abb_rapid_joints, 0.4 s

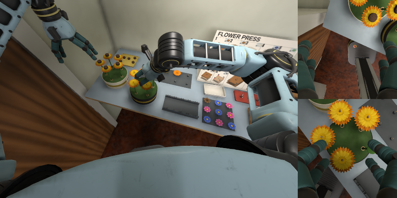R joints 83 41 -77 127 -114 83 -34, 447 -47 197, 44 24 -87, 47 -88 0, 65, tips 19 -41 131, 19 40 131, -19 41 131, -19 -41 131. L joints 92 39 -66 80 -93 115 -50, 530 233 280, 0 0 -100, 0 -100 0, 112, tips 19 66 131, 19 -66 131, -19 -66 131, -19 66 131. Torso joints 666. Base. Camera 121 -9 550, 50 -7 -86, -14 -99 0
T_ROB_R: MoveAbsJ [83.3,41.3,-76.8,127.0,-114.0,83.1,-33.7], vmax, fine, tool0;
T_ROB_R: g_MoveTo 65.2;
T_ROB_R: Set_thumb [18.6,-40.9,131.0];
T_ROB_R: Set_index [18.6,40.5,130.9];
T_ROB_R: Set_middle [-18.6,40.9,131.3];
T_ROB_R: Set_ring [-18.6,-41.0,131.3];
T_ROB_L: MoveAbsJ [91.9,39.1,-65.8,79.7,-93.3,115.2,-49.8], vmax, fine, tool0;
T_ROB_L: g_MoveTo 111.7;
T_ROB_L: Set_thumb [18.6,66.1,131.0];
T_ROB_L: Set_index [18.6,-66.1,131.0];
T_ROB_L: Set_middle [-18.6,-66.1,131.0];
T_ROB_L: Set_ring [-18.6,66.1,131.0];
Set_torso [666.2];
Set_base [0.0,0.0,0.0];

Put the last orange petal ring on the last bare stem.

T_ROB_R: MoveAbsJ [80.7,54.7,-73.9,118.8,-105.7,75.1,-58.7], vmax, fine, tool0;
T_ROB_R: g_MoveTo 66.1;
T_ROB_R: Set_thumb [18.6,-40.7,131.0];
T_ROB_R: Set_index [18.6,40.7,130.9];
T_ROB_R: Set_middle [-18.6,41.3,130.9];
T_ROB_R: Set_ring [-18.6,-41.4,130.9];
